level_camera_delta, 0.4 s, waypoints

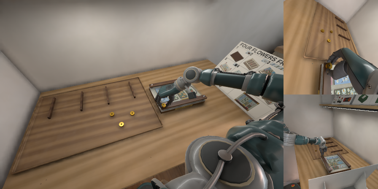R 122 492 392, 1 100 -2, -99 1 12, 18, tips 14 30 124, 24 63 125, 6 63 124, -10 42 56, -22 41 51. Base. Head -38 46. Camera 558, 0 72 69, 100 0 0

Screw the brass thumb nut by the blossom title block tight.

R501500500501561500485t504512497i499494498m500495498r500500500l500500500 B500500500
